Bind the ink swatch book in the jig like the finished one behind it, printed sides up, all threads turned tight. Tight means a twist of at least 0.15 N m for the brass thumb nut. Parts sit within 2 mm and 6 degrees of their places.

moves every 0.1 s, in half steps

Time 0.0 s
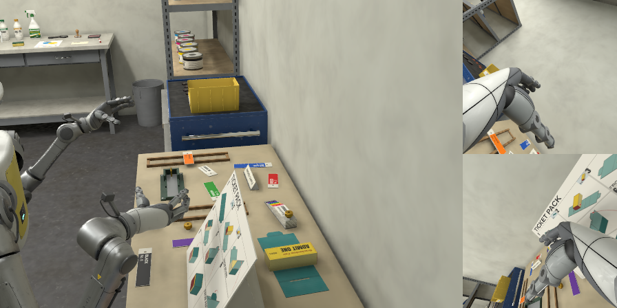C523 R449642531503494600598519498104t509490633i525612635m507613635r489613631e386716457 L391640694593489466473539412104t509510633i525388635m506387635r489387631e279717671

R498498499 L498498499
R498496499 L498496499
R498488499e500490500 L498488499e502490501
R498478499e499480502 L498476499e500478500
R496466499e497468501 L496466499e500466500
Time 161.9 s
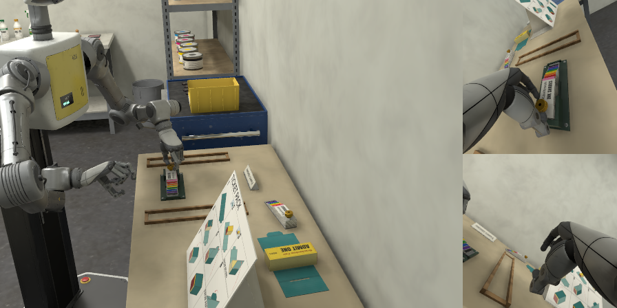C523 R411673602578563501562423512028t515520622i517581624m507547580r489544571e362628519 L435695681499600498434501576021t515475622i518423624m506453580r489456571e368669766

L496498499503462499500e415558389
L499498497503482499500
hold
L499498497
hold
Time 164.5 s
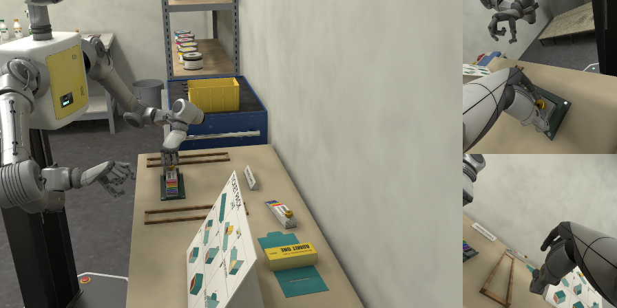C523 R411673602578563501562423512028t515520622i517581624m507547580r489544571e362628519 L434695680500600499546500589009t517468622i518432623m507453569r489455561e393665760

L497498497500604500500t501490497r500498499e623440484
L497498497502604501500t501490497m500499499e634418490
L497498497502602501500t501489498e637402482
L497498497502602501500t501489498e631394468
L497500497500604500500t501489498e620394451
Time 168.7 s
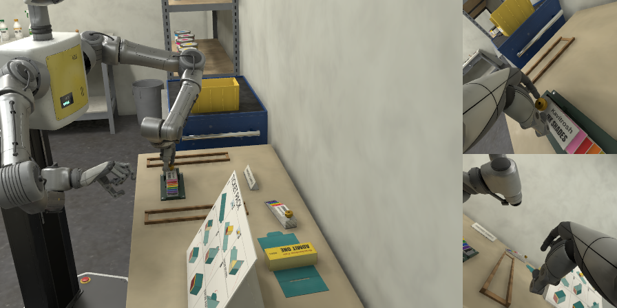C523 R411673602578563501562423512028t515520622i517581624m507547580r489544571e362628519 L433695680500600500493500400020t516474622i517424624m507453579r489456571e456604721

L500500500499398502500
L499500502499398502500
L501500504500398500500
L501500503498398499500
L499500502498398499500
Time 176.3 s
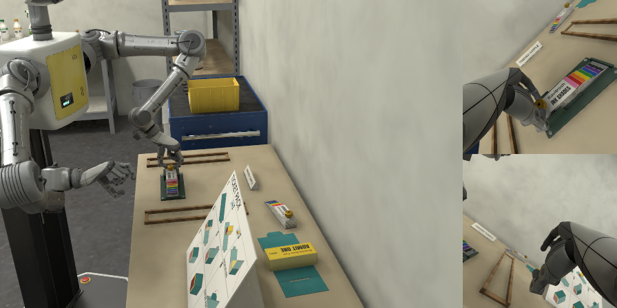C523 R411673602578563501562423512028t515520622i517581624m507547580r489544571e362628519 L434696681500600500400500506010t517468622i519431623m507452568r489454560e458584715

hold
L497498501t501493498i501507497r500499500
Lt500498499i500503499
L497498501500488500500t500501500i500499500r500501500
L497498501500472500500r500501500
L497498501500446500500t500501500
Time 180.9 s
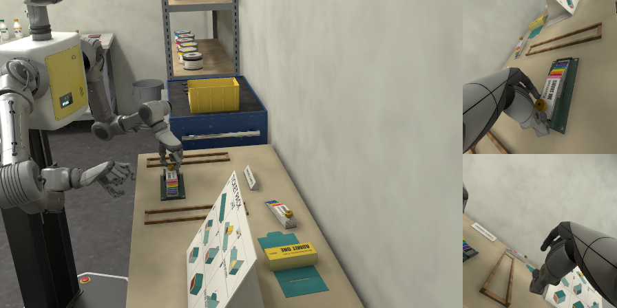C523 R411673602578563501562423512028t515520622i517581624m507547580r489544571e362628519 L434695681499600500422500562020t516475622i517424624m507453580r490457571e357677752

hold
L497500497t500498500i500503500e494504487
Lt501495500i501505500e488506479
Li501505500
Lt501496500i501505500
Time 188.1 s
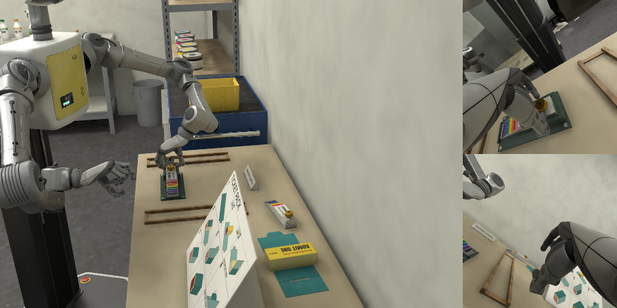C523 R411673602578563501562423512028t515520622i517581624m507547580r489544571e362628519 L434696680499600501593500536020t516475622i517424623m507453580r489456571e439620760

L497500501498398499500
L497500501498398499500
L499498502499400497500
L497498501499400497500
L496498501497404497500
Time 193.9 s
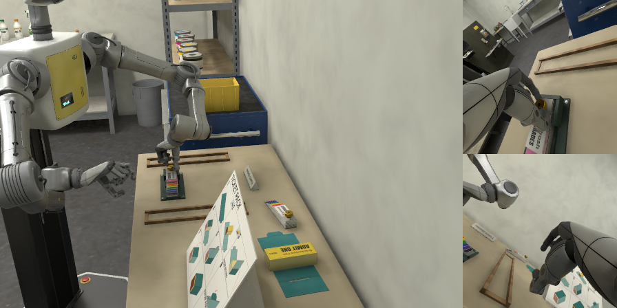C523 R411673602578563501562423512028t515520622i517581624m507547580r489544571e362628519 L434696680500600499566500425010t517468622i520433623m507451567r489453560e449618737

L498500499501604498500t502482494e533442427
L497500501500604500500t502482494e529438427
L497502501501604498500t502482494
L497502501501604498500t502482494
L497502501500604500500t502482494
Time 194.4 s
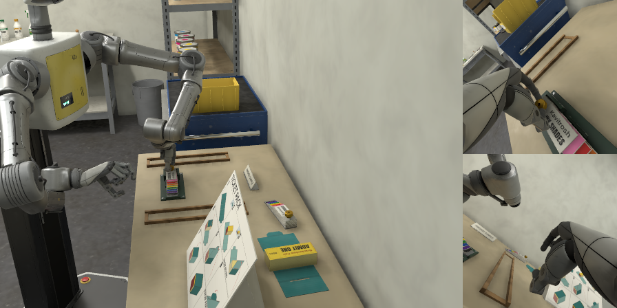C523 R411673602578563501562423512028t515520622i517581624m507547580r489544571e362628519 L434696681500600500489500401009t517467622i520432623m507451567r489453560e456604721

L497502501500604500500t502482494
L497502501501604498500t502482494
L497502501498604499500t502482494
L497502501498602499500t502482494
L497502501498598499500t502482494e504456499
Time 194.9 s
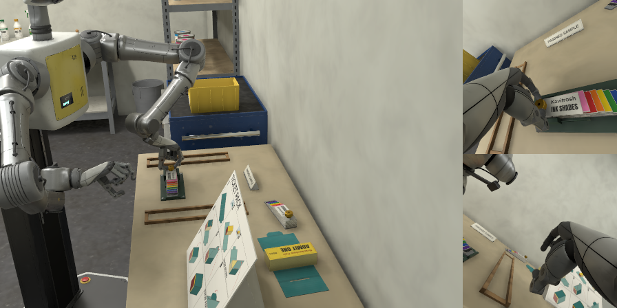C523 R411673602578563501562423512028t515520622i517581624m507547580r489544571e362628519 L434696681500600500410500456009t517467621i520432623m507451567r489453560e458592714

L497502501500588500500
L497500501500566500500
L497500501500542500500
L496502501498520499500
hold
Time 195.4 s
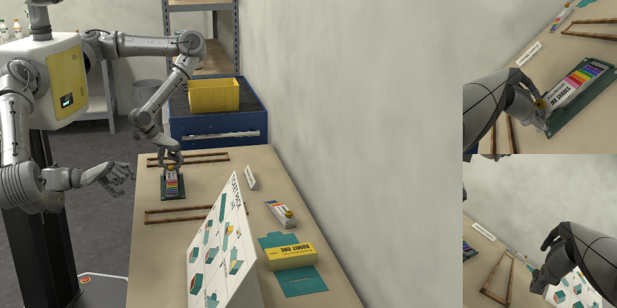C523 R411673602578563501562423512028t515520622i517581624m507547580r489544571e362628519 L434696681500600500400500505009t517467621i520432623m507451567r489453560e458585714

L497502503499502502500
hold
hold
L496500501t502487496i501513494
L497498501498498499500t500496499i500504499
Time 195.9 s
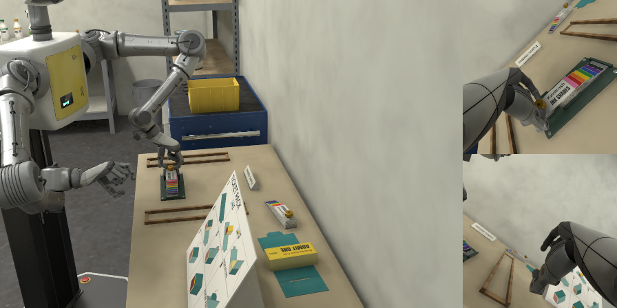C523 R411673601578563501562423512028t515520622i517581624m507547580r489544571e362628519 L434696681500600500400500506010t517467621i519432623m507451567r489453560e458584714

L497498503498488499500t500501500i501500500
L497498503500472500500i501500500
L497500501500446500500t500501500i501500500
L497500501500424500500t500501500i500500499
L497498501500414500500t500503500i500497500
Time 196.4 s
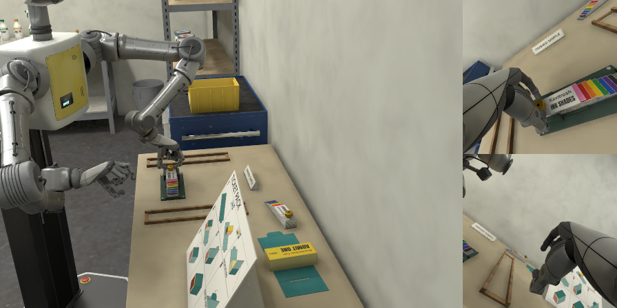C523 R411673601578563501562423512028t515520622i517581624m507547580r489544571e362628519 L434696681500600499405500470013t516470622i520430624m507451567r489453560e458591715

L496496501500416500500t499505500i498493499m500501504r500502504
L497498501500436500500i498493499m500501506r500503507
L497498501500458500500i498497500m500500506r501503507
L497500501500480500500m499500507r500501506
L499500502500494500500m499500506r500500504
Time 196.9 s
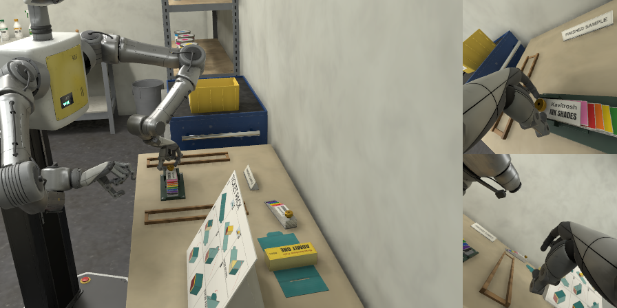C523 R411673602578563501562423512028t515520622i517581624m507547580r489544571e362628519 L434696681500600500431500427020t516475622i517424623m507452576r489457569e457599717

Lm500501505r500500503
L499498502
hold
hold
L499500504
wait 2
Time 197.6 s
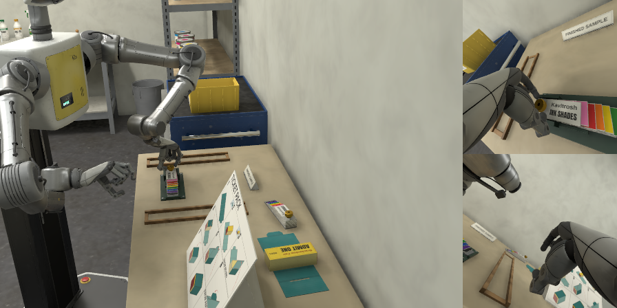C523 R411673602578563501562423512028t515520622i517581624m507547580r489544571e362628519 L434696681500600500431500428020t516475622i517424623m507453580r489457571e457599718

hold
L498500506t500497500i500503500
L498502506t501496500i501505500
L498502506
Lt501496500i501505500
Lt500496500i500505500
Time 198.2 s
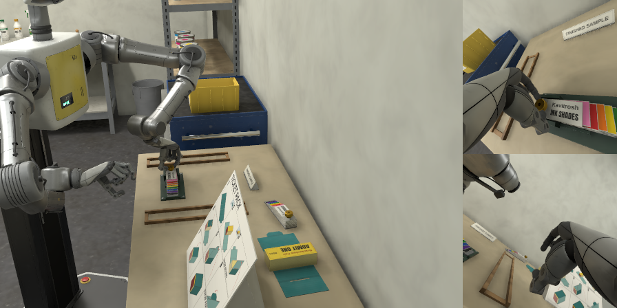C523 R411673602578563501562423512028t515520622i517581624m507547580r489544571e362628519 L434696682500600500431500428014t516471622i518428623m507453580r489457571e457599718

Lt500499500i500505500
Lt500498500i500503499
Lt501490497i502510495m500500498r500499498
Lt501482494i503517491m500500496r500500497
Lt502480493i504518491r500500497
Lt502480493i504519491m500500497r500500497
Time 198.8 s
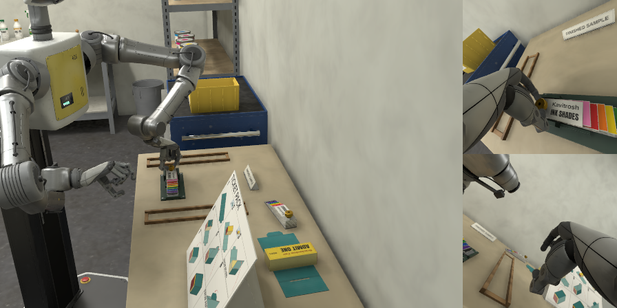C523 R411673602578563501562423512028t515520622i517581624m507547580r489544571e362628519 L434696682500600500431500428009t517468621i520432623m507453576r489457568e457599718

L499498502500502500500t501481494m500500497r500500497
L499500502500512500500t501481494m500500497r500500497
L499500502500528500500t501481494m500500497r500499497e503480491
L500502500500554500500t501481494m500500497r500499497
L502502501498576499500t502481494m500500497r500499497
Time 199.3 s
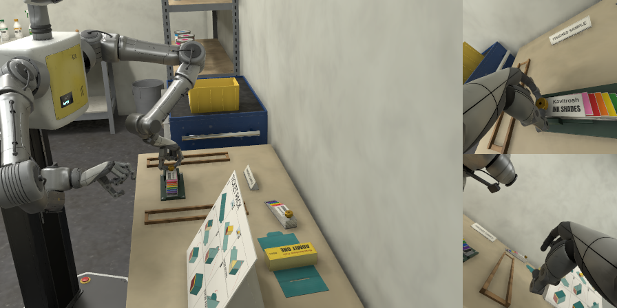C523 R411673602578563501562423512028t515520622i517581624m507547580r489544571e362628519 L434696682500600500418500443008t517467621i521432623m507453572r489456563e457596716

L500502500498588499500t502481494m500500497
L501502498500588500500t502482494m500499498r500499498
L498500499500568500500t502482494m500499498
L497500501500546500500t502482494m500499499r500498499
L497500501500524500500
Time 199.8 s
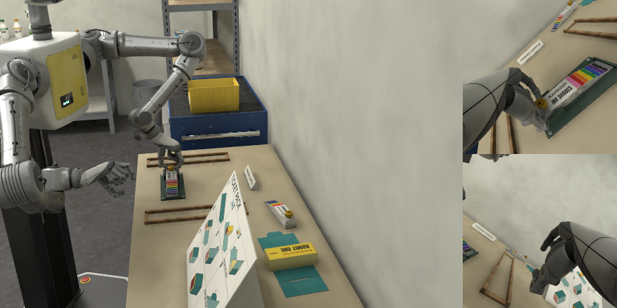C523 R411673602578563501562423512028t515520622i517581624m507547580r489544571e362628519 L435697682500600500400500505009t517467621i521432623m507452568r489454560e458586715

hold
hold
Lt502486496i500516493
Lt501495499i500505498
Lt500501500i501500500
Li501500500
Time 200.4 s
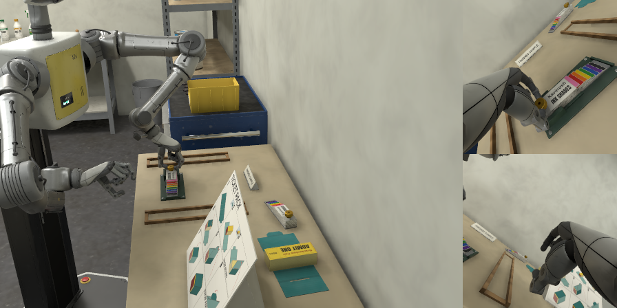C523 R411673602578563501562423512028t515520622i517581624m507547580r489544571e362628519 L434697681500600500400500506010t517468621i521430624m507452568r489453560e458585715

Lt500501500i501500500
Lt500501500
Lt499503500i500498500
Lt499506500i499494499m500501504r500502503
Li498493499m500501507r500503507
Li497496500m500502508r500503507
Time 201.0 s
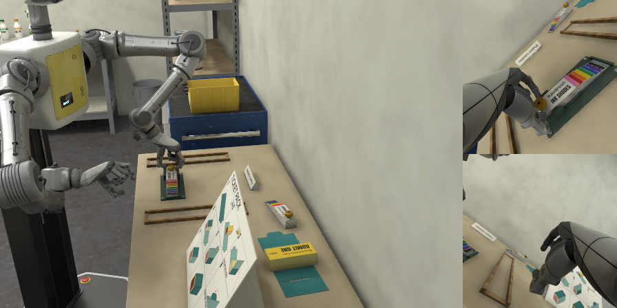C523 R411673602578563501562423512028t515520622i517581624m507547580r489544571e362628519 L434697682500600500400500506017t516473622i521426623m507453570r489454562e458585715

Li497500500m500500507r500501506
Lm500500505r500500504
Lt500500501i499501500r500500503
hold
hold
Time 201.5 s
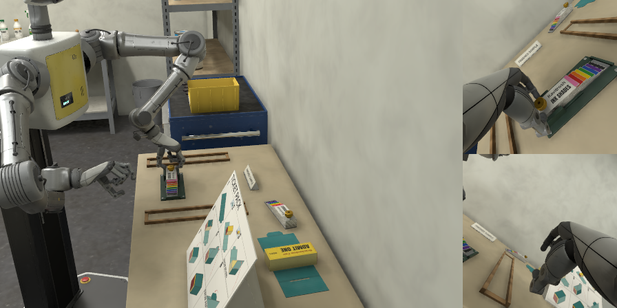C523 R411673602578563501562423512028t515520622i517581624m507547580r489544571e362628519 L434697682500600500400500506020t515475622i517424623m507453579r489456571e458585715

L497490501t499504500i499496500m500500501
L499478504t499507501i499492501
L502462507t498510504i499490504
L508446513t497513507i500490507
L521430530t497511506i500494506e492410537
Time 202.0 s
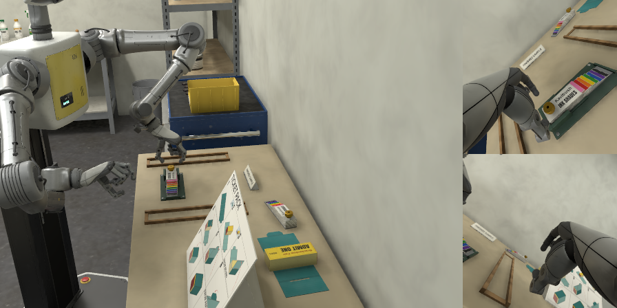C523 R411673601578563501562423512028t515520622i517581624m507547580r489544571e362628519 L436688683500600500400500506039t513488628i516411629m507453580r489456571e458578718

L536420550t499505504i500496504e482390574
L547416566t500500501e463394637
L554414577e435412687
L556418580t500499500e412432694
L550424572e401450671
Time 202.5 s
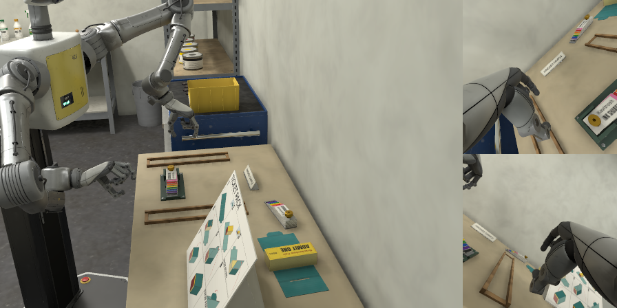C523 R411673602578563501562423512028t515520622i517581624m507547580r489544571e362628519 L449667701500600500400500506042t512489631i516409632m507453580r489456571e445554753

L537442553e416474626
L525462532e441490582
L514480515e470500539
hold
hold
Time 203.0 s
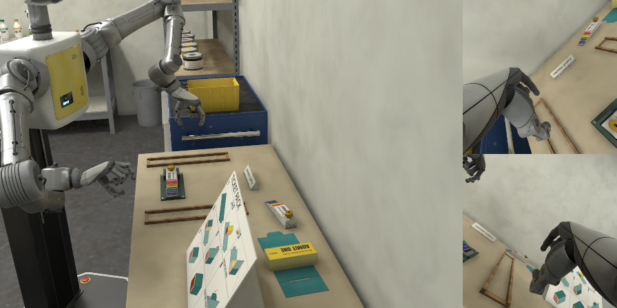C523 R411673602578563501562423512028t515520622i517581624m507547580r489544571e362628519 L454660707500600500400500506042t512489631i516409632m507453580r489456571e432550773

hold
hold
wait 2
L496500499
hold
hold
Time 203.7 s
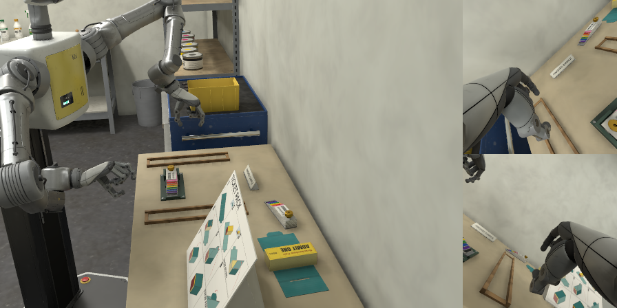C523 R411673602578563501562423512028t515520622i517581624m507547580r489544571e362628519 L453660707500600500400500506042t512489631i516409632m507453580r489456571e432550773

hold
L497498501
hold
hold
hold
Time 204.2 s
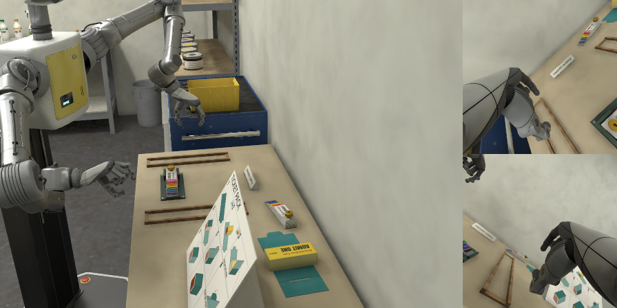C523 R411673602578563501562423512028t515520622i517581624m507547580r489544571e362628519 L453660707500600500400500506042t512489631i516409632m507453580r489456571e432550773

hold
hold
hold
hold
hold
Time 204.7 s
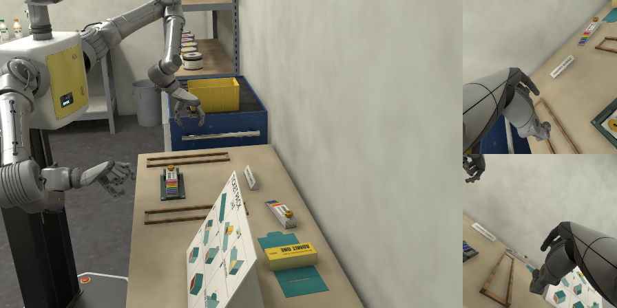C523 R411673602578563501562423512028t515520622i517581624m507547580r489544571e362628519 L453660707500600500400500506042t512489631i516409632m507453580r489456571e432550773

done
